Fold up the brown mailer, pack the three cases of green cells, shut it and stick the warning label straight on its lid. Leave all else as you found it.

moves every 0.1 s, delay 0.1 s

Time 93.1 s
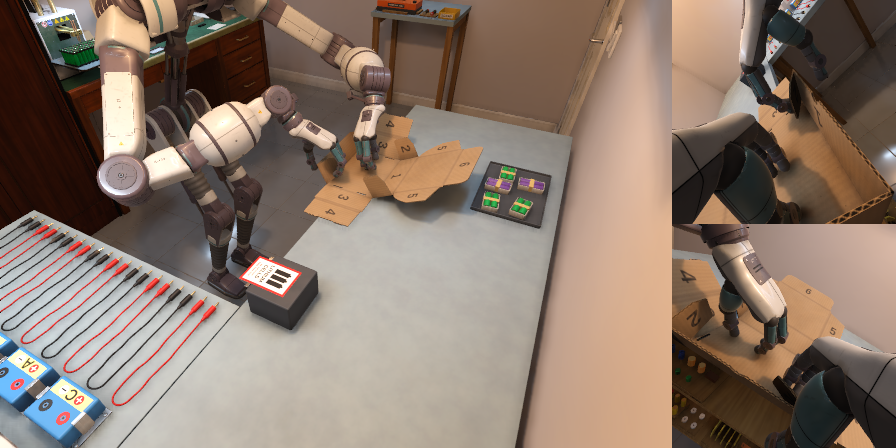C541 R491678521505600505592497461060t521518653i530599655m505598655e371651463 L530680534526596487539502592045t521475653i530410654m505409654e503640672

R501502503
R511493491500500498500 Li501493502
R521484484501499496500
R521474482500498498500e512486490
R516466484498496500500e517481487 Li500492501
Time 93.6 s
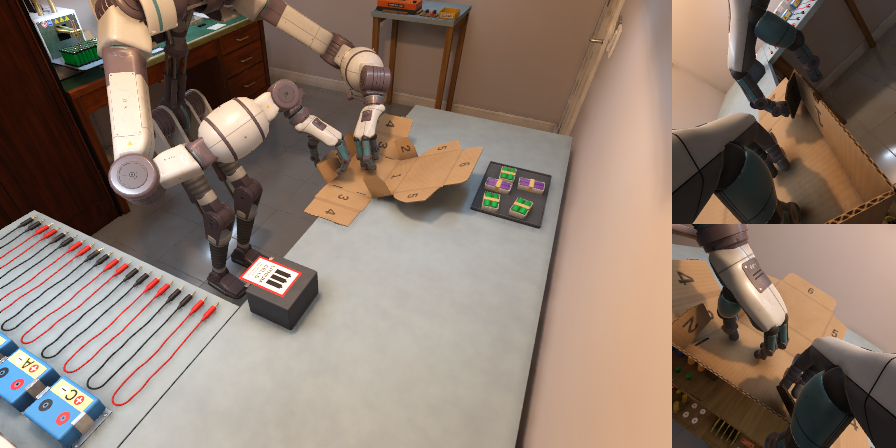C541 R496672517506600505592497462060t521518653i530599655m505598655e376648462 L530680534526596487539502592044t521475653i530411655m505409654e503640672

R509459486496495503500e521477485
R504459488496494505500e522476487 Li500491501
R502472492497496504500
R501490496
hold
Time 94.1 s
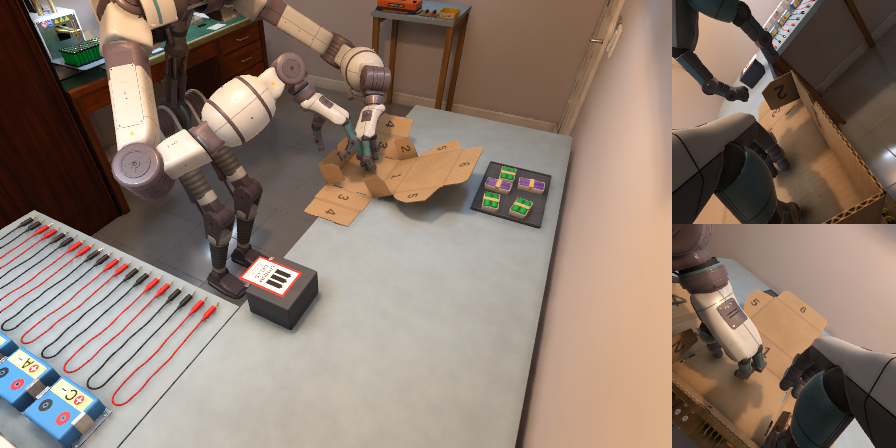C541 R498657513501600500595499469060t521518653i530599655m505598655e384640457 L530680534526596487539502592045t521475653i530410654m505409654e503640672

hold
Li501491501
hold
R502502499
R502503499 Li501491502
hold
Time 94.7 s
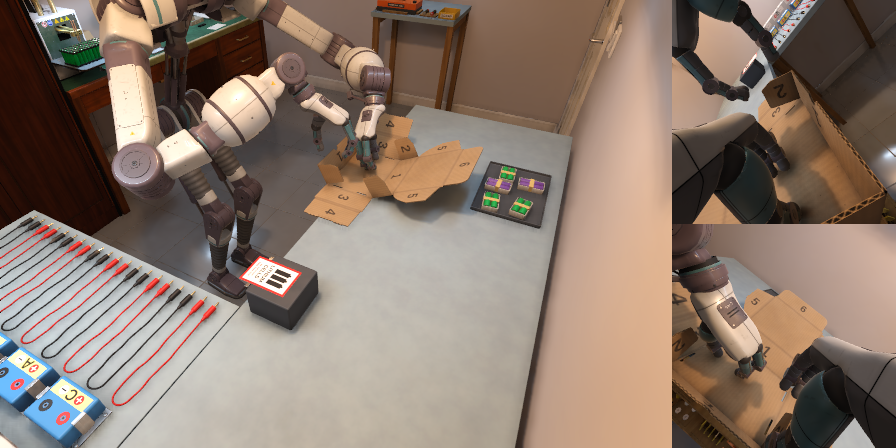C541 R498657512501600500595499469060t521518653i530599655m505598655e384640457 L530680534526596487539502592045t521475653i530410654m505409654e503640672

hold
hold
R505500496507502498500t500497500i500503500m500504500 Li501490501
R508499493514504495500t500493500i500506500m500507500
R509499491518506493500t500490500i500510500m500510500
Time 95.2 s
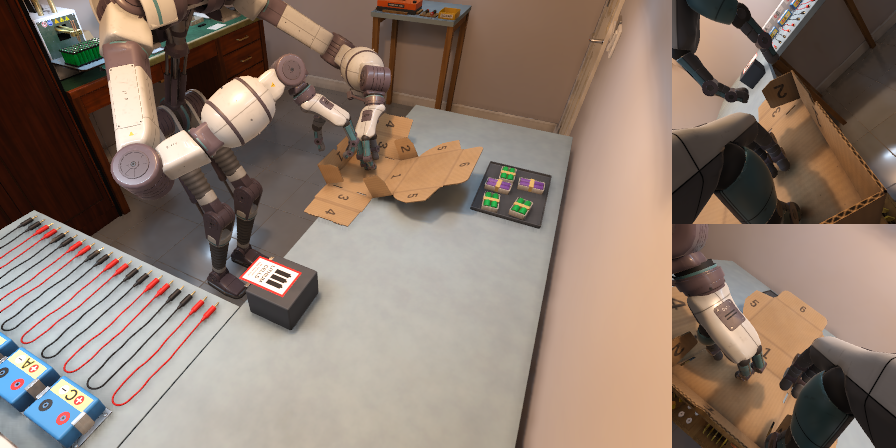C541 R499657512504600509594499466065t521515653i530601655m505601655e381641457 L530680534526596486539503592045t521475653i530409655m505409654e503640672

R509499491518506493500t500488500i500511500m500511500
R510499492518506493500t500488500i500511500m500511500
R510499493518506493500t500488500i500511500m500511500
R509500493518506492500t500489500i500510500m500511500 Li501490502
R509501492518506492500t500492501i500511500m500512500
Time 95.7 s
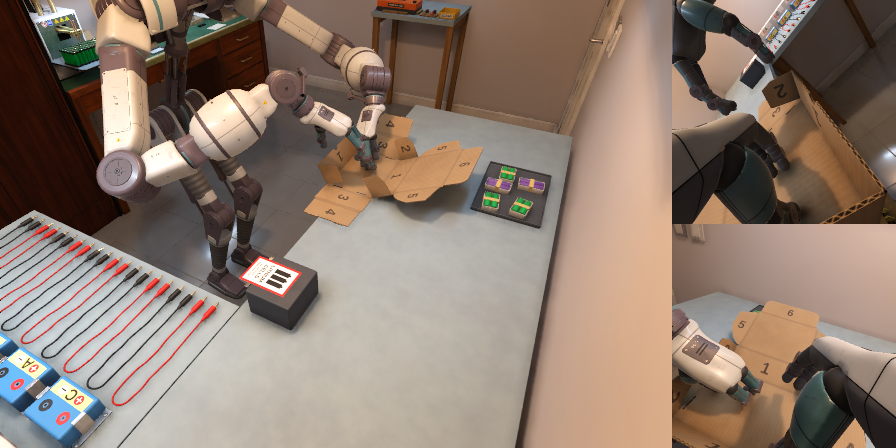C541 R504655510519591538590500456101t521497653i530619655m505618655e370646459 L530680534526596487539502592045t521475653i530410654m505409654e503640672

R509501492518506493500t500492500i500505501
R510501492518505493500i500504500e483511507
R512502492518505492500e484512509 Li500489501
R513503492517506492500
R515505491517506491500i500501500
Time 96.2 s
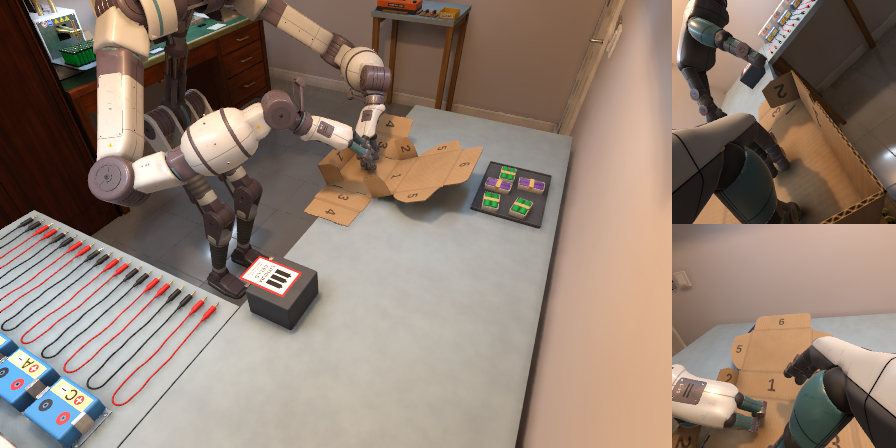C541 R510654507534572561585503448116t521490653i530626655m505626655e362652464 L530680534526596487539502592045t521475653i530410655m505409654e503640672

R517506489517506491500
R519508488517505491500
R520509487517505490500
R520510487517506490500 Li501489501
R520509488517506491500
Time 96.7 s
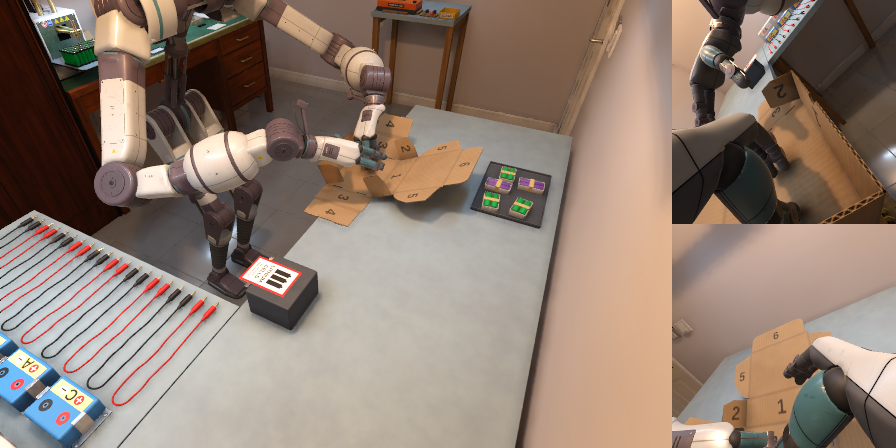C541 R519656502550544574581505442116t521489653i530625655m505627655e360661473 L530680534526596487539502592045t521475653i530410655m505409654e503640672

R520509489517505491500
R519512490516505491500
R514520492514504491500
R509524494511503492500
R500524498506502494500
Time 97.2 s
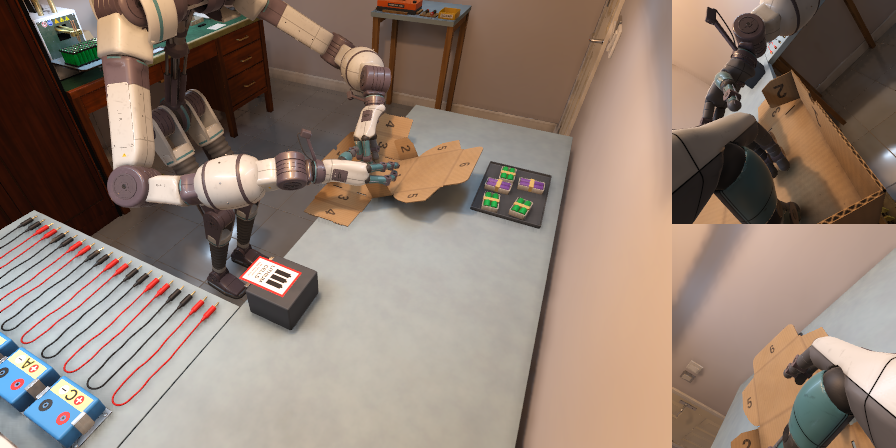C541 R527662498560516578578508438116t521489653i530625655m505627655e361668481 L530680534526596487539502592045t521475653i530409654m505409654e503640672

R493519502502501496500
R486509507500499498500
R484499508499498498500e483498498
R482496509499498498500
R481497509499497498500
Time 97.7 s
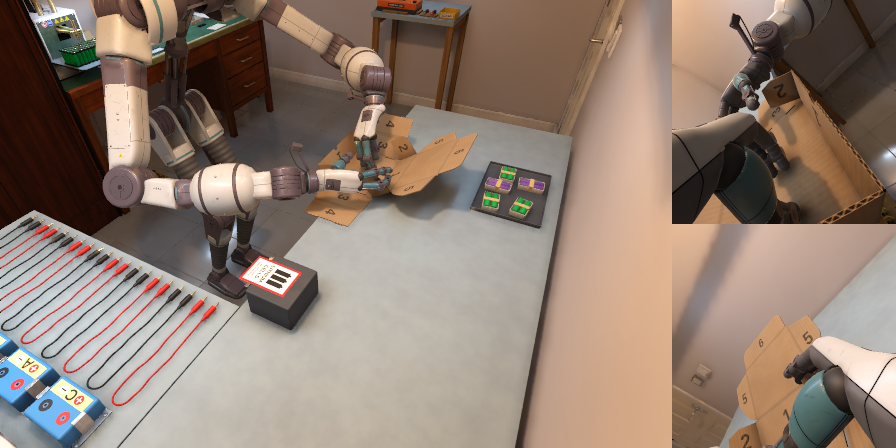C541 R520664501560512579579504439117t521489653i530625655m506628655e354669483 L530680534526596487539502592045t521475653i530409654m505409654e503640672

R481500508499497498500m500499500 Li501490502
R483501507498496498500
R485505506498495497500m499498500
R486506504497494495500
R486508503497494494500
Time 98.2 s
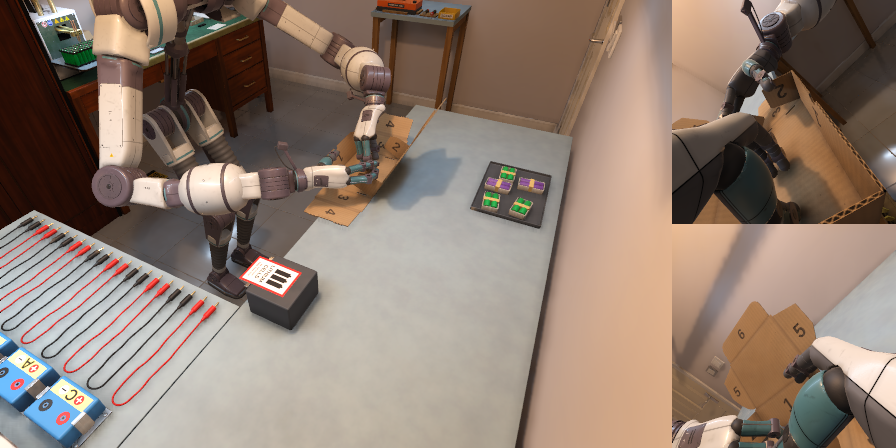C541 R511664505555512582583496445117t521489653i530625655m507628654e347671486 L530680534526596487539502592045t521475653i530410655m505409654e503640672

R487508503497495495500m498497500
R492507502499497497500 Li501489501
R498504500500498499500
hold
hold
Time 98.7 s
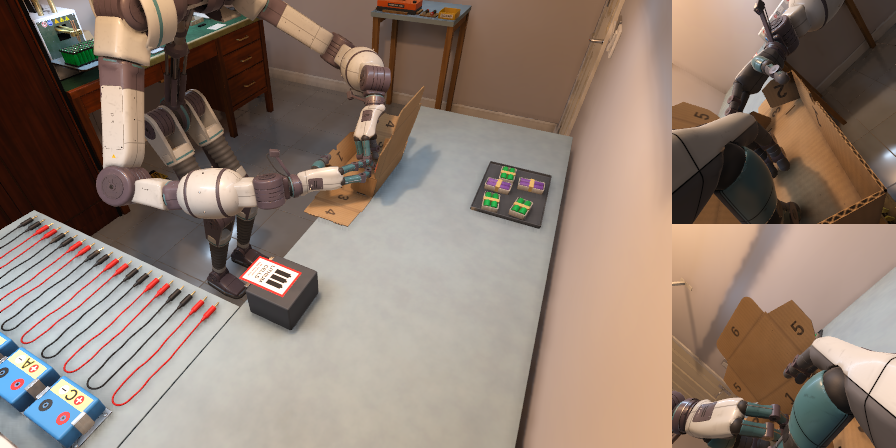C541 R507666506552512585585489449116t521489653i530625655m506627654e346674492 L530680534526596487539502592045t521475653i530409655m505409654e503640672

Rm499498501
Rt500505501i500500499m499495501
R503503500t500508501i500497500m500492501
R504503500t500511500i500494499m500489500
R504503500t499511500i500495499m500488500
R504503499t499510500i500497498m499488500
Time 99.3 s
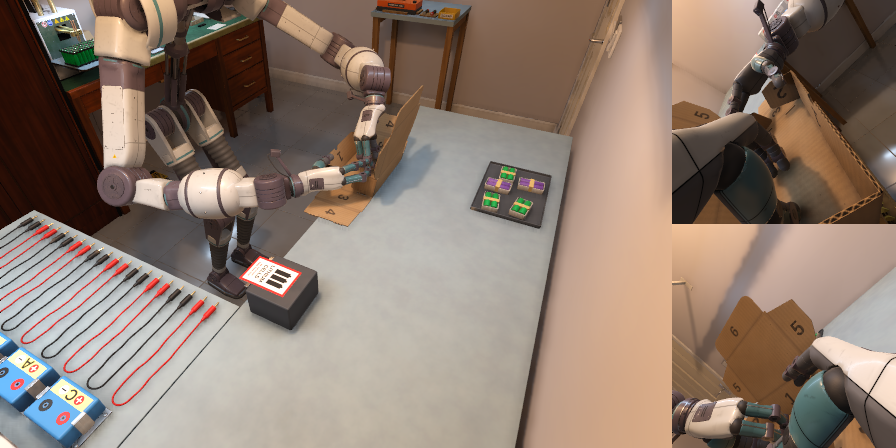C541 R507666507552512585585489449097t522500653i530617656m507619654e346674492 L530680534526596487539502592045t521475653i530409655m505409654e503640672

Rt499510500i500496499m499488500
R503503498t499511500i500493499m499488500
R503503498t499511500i500490500m499488500
R504503499t499510500i500489500m499488500
R504503499500500500500t499509500i500489500m499488500
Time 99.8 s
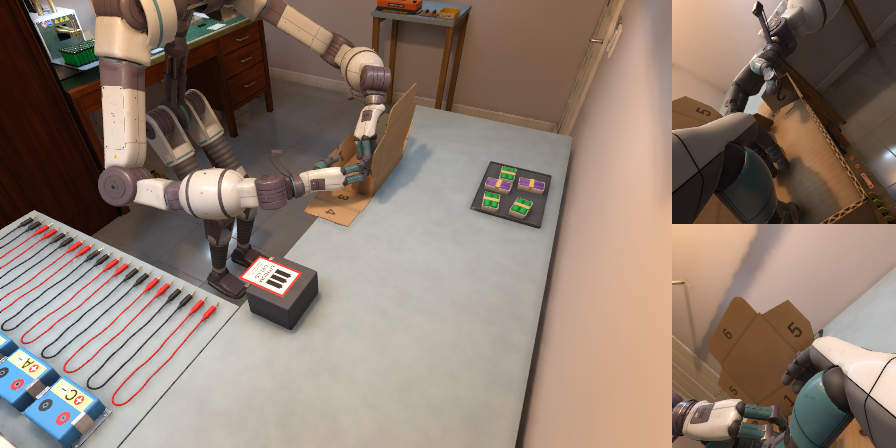C541 R508666506552512585585489449070t522515654i530606655m507603654e347674492 L530680534526596487539502592045t521475653i530409655m505409654e503640672

R504503499t499509500i500489500m499488500
R504503498t499508500i500489500m499488500
Rt499508500i500489500m499488500 L501505499
R503503498t499509500i500489500m500488500 L501489499i500489501
R503503499500500500500t500510500i500489500m500487500 L501472501502500500500
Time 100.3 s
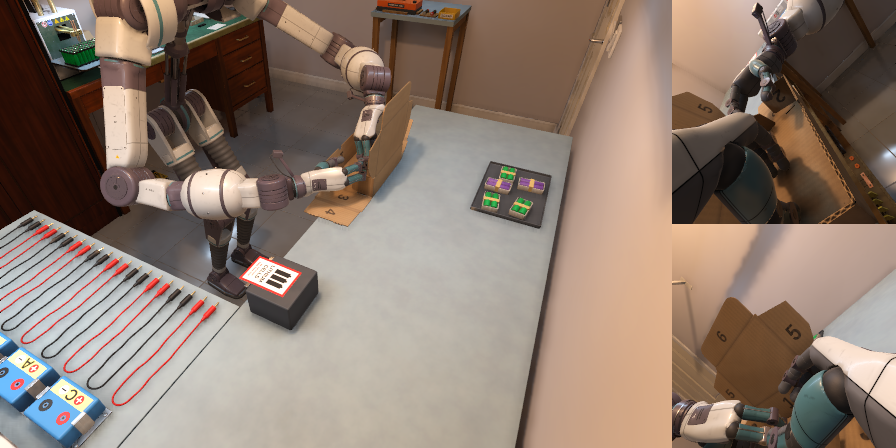C541 R509666506552512584585489449042t522526654i530589655m506587655e348675492 L530679535526596488539501592049t521475653i530402656m505409654e503639672

R503502499t500511500i500489500m500488500 L501457508501499503500i500502500
R502502500t500511499m499494499 L499454518500498507500i500509499
R502502500500500500500t499505499i500494500m499494499 L498453526499497510500i500510499
R502503500t499505500i500496500 L499456532498497511500
R502503499500500499500t499501499i500498499m500498499 L503464538498497510500
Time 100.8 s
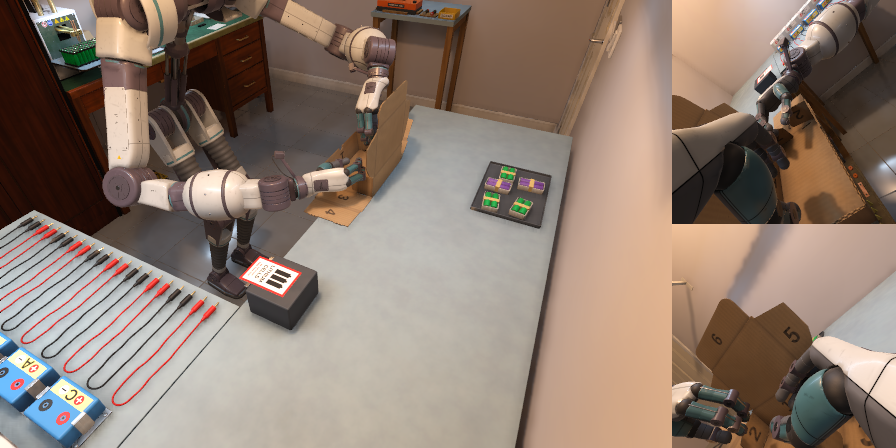C541 R511666505552513584585487449019t522538653i530577655m506577655e350675493 L530656544516598487535507593046t521475653i530409655m505409654e507631679

R502504499t500511497i500493497m500495498 L507473544497498509500
R502504500500500499500t501519494i500487496m500492497 L511483551496497507500
R503504500499500499500t501515495i500490497m500494498 L513489555496497506500e483483553
R503504500t500508498i500495499 L514491557496497505500
R503504499500500499500t500501500i500499500m500500501 L515494555494497505500
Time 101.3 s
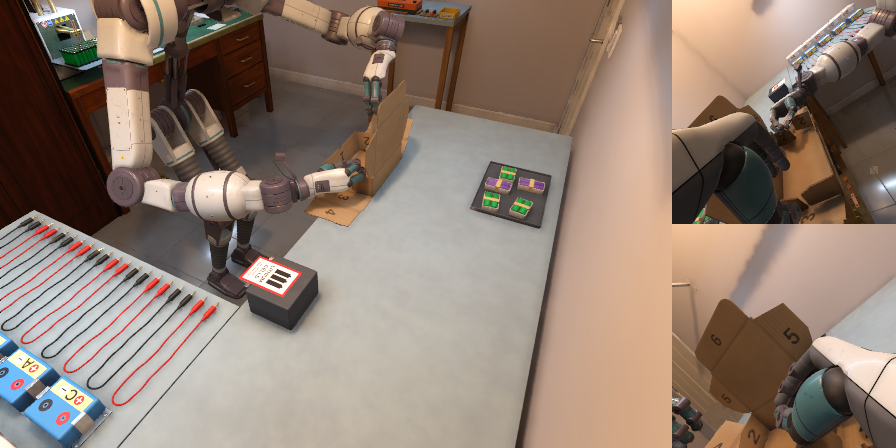C541 R512667505553513584585484449000t523552649i530567652m506570652e351676495 L534646569506598481530517594045t521475653i530409655m505409654e500622703

R502504499500500498500t500497501i500501501m500501501 L515506553491496505500
R503505499499500498500t500496502i500502501m500502501 L515518550488496505500e467489548
R503505500499500498500t499495502i500503501m499502501 L515527546486495505500e466490544
R503505500499500498500t498494502i500504501m499503501 L514532539486495504500e468498534
R503506499499500498500 L509538524488496503500e474512518
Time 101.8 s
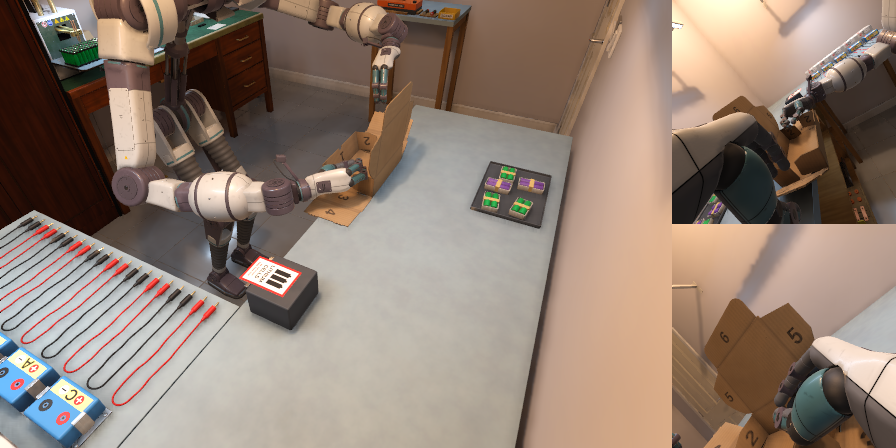C541 R513667505554512584584479449003t523548651i530571653m506573654e353678498 L541654593500592461521538590045t521475653i530409655m505409654e484618726

R503507498499500498500t498495501i500503501 L502539508490498502500e481522504
R502507499500500498500 L496536492493500501500e488526494
L493528481496500500500e495523489
R500507500t498496501i500501500 L491514472500501497500
R499507501t498496501 L490501467504501493500
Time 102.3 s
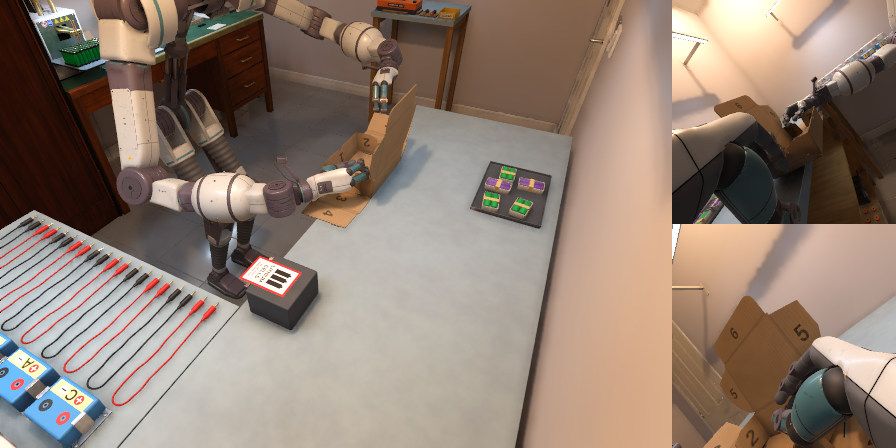C541 R513668504554513583583476450009t523545652i530574654m506575654e355679500 L540668589500587450519549585044t521475653i530410654m505410654e479628724

R498505501 L493491466509502489500
R498504501501499499500 L497486470512503487500i500498500
R498504502 L500485474514503486500m501499501
R499504502 L501486476514503485500i500497500
R499503502t500499500 L501488477513503484500
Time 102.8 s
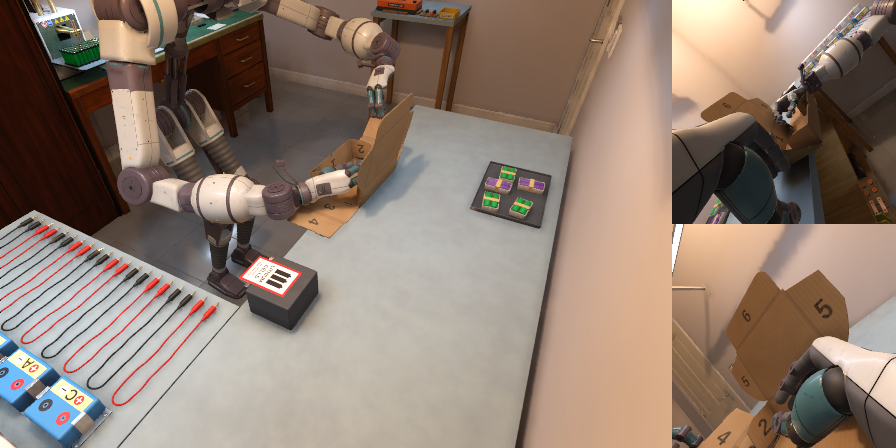C541 R512668505554512583583474450012t522543653i530574654m506575654e354680502 L539661576518592466532527591043t521475653i530411654m506410654e490624716

R499503502501500501500 L500492478511503483500i500496501m500498501
R498503502502500502500 L500494478510503482500
R498502502503500503500 L500494481508503483500
R498500501 L500496489505502489500i500497500m500501499
hold
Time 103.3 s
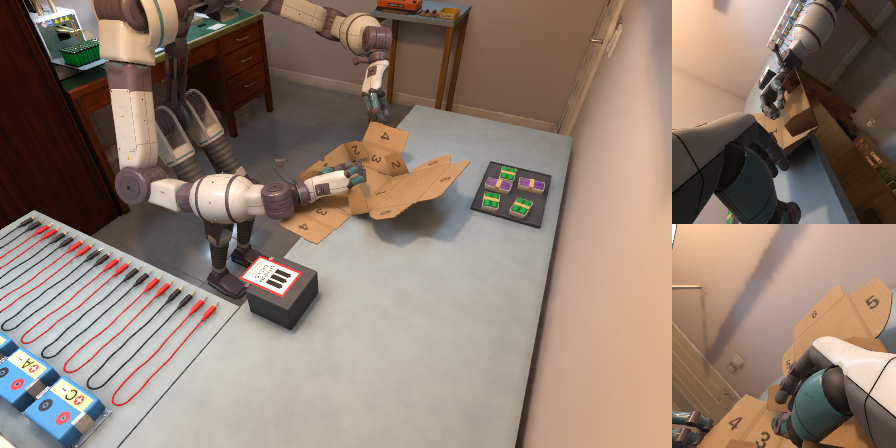C541 R511669505553512584584478450012t522542653i530574654m506574654e352680501 L540658567541588477541504591045t521475653i530409655m506408655e496624707

Rt500499500i500501500m500501500
Li500499500
L500500499
hold
R500500500 L500500500i500501500
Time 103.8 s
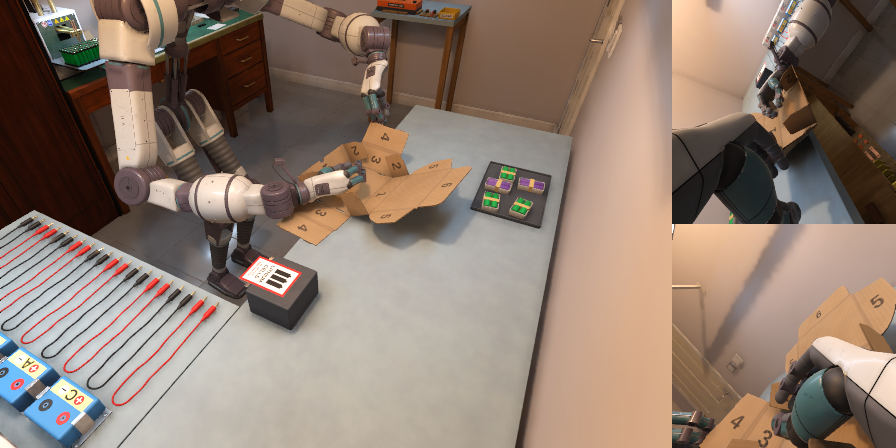C541 R511669505553512584584478450014t522541653i530575654m506575654e352680501 L540658567542588478541504591046t521475653i530407655m506410654e497624707

hold
hold
Li500501500
R500499500t500497500i500503500m500503500 L500499501t500499500i500502500m500501500
R500493498t500494500i500506500m500506500 L502491507t500496500i500506500m500504500
R500486497t500491500i500509500m500509500 L503482511
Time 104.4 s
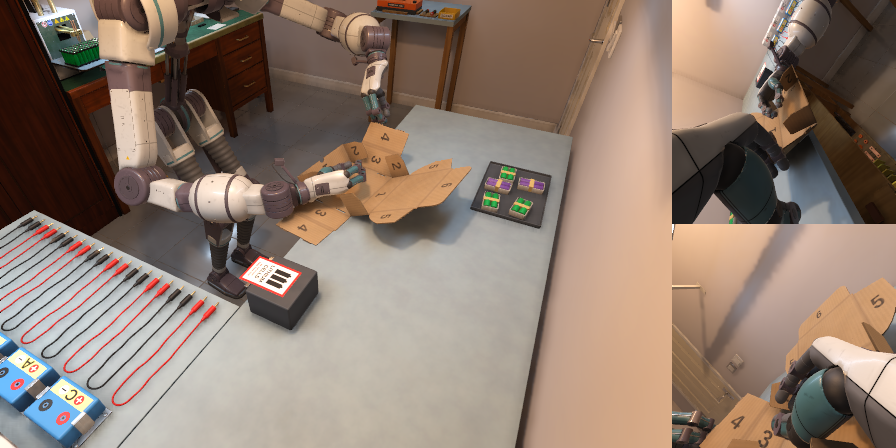C541 R511669505553512584584478450016t521540653i530576654m506577654e352679500 L540657567542588478541504591044t521474653i530409655m506410654e497623708

R500482497499500500500 L500472507t500496500i500505500m500504500
R500481498498500502500 L495469496501499502500t500497500i500503500m500503500
R499479499494500504500m500501500 L491475481502497507500t500497499i500504499m500501500
R497477500491500506500 L489486470503495512500t500501500i500501500
R495480500490501508500 L487495463505494515500t500501500
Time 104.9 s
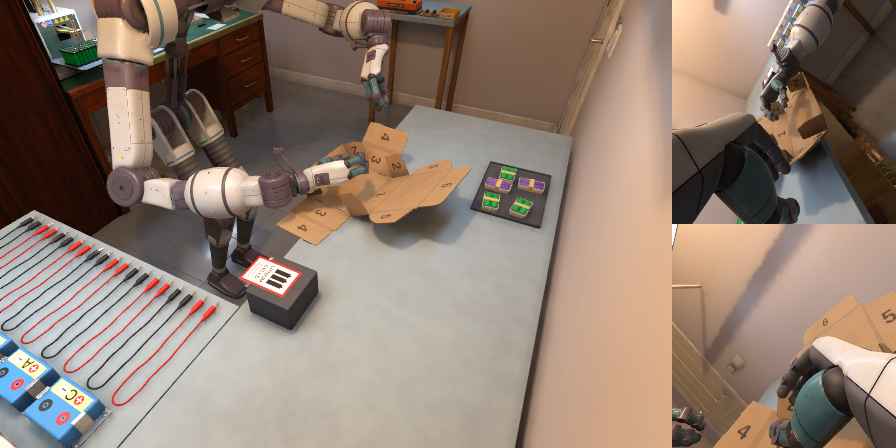C541 R511659505553518583585478451032t521532653i530584654m506585654e350672487 L538645566537591480538505592032t522469653i530417654m506415654e502621701

R492483500489502508500 L486498461505494516500t500496500i500503500m500502500
R488489501489503508500 L485499461505493517500t500500501i500499500m500501500
R484494502489503508500 L485499463505492517500t500499500i500501500
R483497502489503508500 L485499465504491516500i500498500
R483498502489504508500 L485500469503490515500
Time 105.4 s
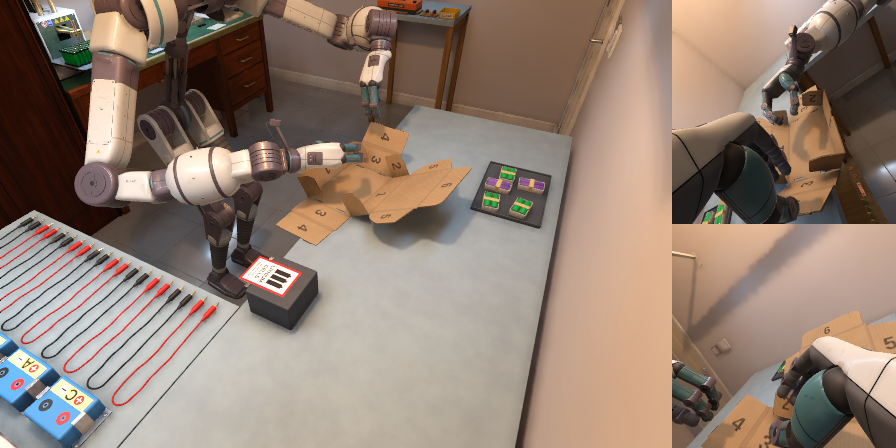C541 R506654505552541575585482451032t521532653i530584654m506585654e343659472 L530644547510599492524506597032t522468653i530417655m506416654e510626677

R483499502489504508500 L485503477501488513500
R483499502489504508500 L486503483500485511500
R483498502489504507500 L485503487500484510500e497507495
R482499503489504508500 L484503487500484509500
R483499502489504508500 L485504488499484509500
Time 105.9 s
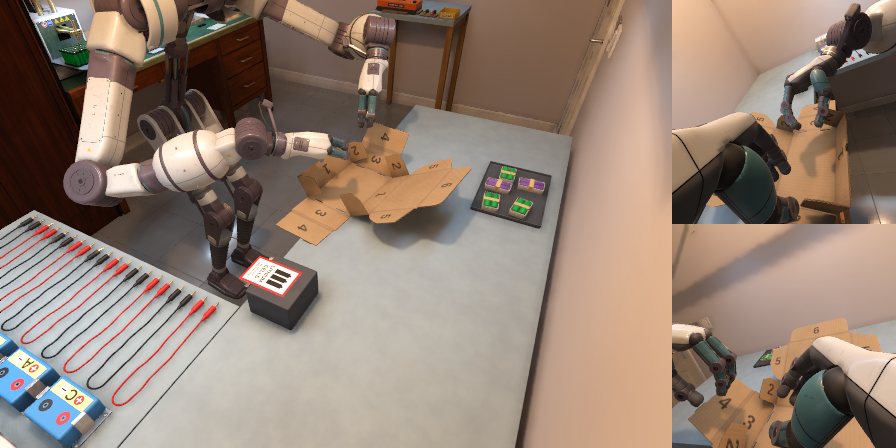C541 R497654505550561562584484448032t521532653i530584654m506585654e338659472 L521645536490599494499506600032t522468653i530416654m506416654e510630670

R483500502489504508500 L484507490498483508500
R483500502489504508500 L485507494497483507500
R483499503489504508500 L485508498497483506500
R483499503489503508500 L485509501496482504500
R484500503489503508500 L484511503496481503500
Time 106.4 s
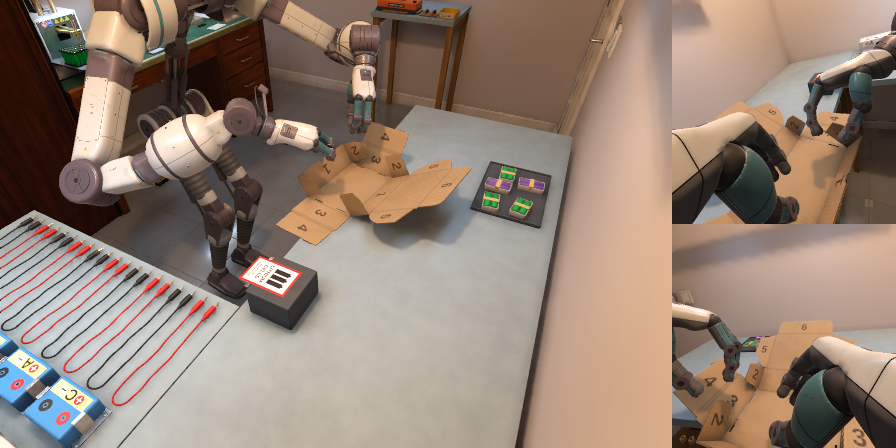C541 R488654506544578545582485445032t521532653i530584654m506585654e337657472 L513648532480597486468507594032t522468653i530416654m506416654e504638672

R484500502489504508500 L484511504496481502500
R484500502489504508500e508495492 L484511504496482502500
R485502502489504508500e508495493 L484511503495482502500
R487507502491503507500 L484512503495482503500
R492517502494502505500 L484511503496482503500
